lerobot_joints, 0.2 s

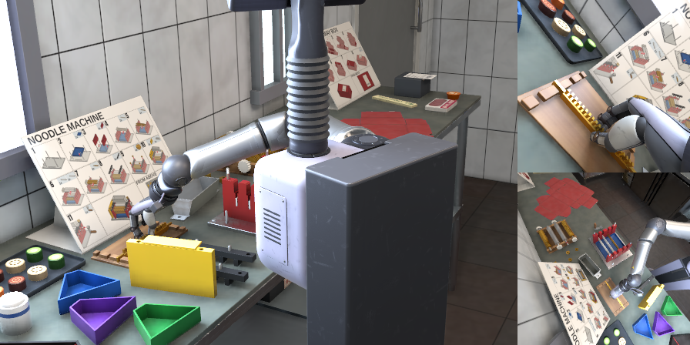R joints 93 26 70 87 -118 -45 55, 581 18 19, 0 0 -100, 92 38 0, 5, tips 12 30 105, 20 48 105, 5 48 106, -8 36 47. Torso joints 770. Base. Camera -725 722 714, 73 -59 -35, -63 -77 -3
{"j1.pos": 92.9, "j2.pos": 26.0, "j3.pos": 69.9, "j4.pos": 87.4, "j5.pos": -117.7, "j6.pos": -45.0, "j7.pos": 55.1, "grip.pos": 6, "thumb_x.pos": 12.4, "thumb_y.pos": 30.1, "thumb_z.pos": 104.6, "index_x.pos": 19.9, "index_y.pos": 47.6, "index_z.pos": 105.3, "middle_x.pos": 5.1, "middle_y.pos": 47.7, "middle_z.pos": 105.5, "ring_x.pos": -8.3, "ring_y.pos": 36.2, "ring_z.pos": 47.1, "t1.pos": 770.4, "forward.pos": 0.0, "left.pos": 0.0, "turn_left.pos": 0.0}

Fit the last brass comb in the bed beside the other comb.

{"j1.pos": 96.8, "j2.pos": 26.7, "j3.pos": 70.8, "j4.pos": 89.5, "j5.pos": -114.8, "j6.pos": -48.3, "j7.pos": 55.1, "grip.pos": 0, "thumb_x.pos": 13.5, "thumb_y.pos": 45.0, "thumb_z.pos": 99.5, "index_x.pos": 18.3, "index_y.pos": 41.2, "index_z.pos": 103.3, "middle_x.pos": 5.2, "middle_y.pos": 41.3, "middle_z.pos": 102.7, "ring_x.pos": -8.3, "ring_y.pos": 36.2, "ring_z.pos": 47.0, "t1.pos": 770.4, "forward.pos": 0.0, "left.pos": -0.1, "turn_left.pos": 0.0}
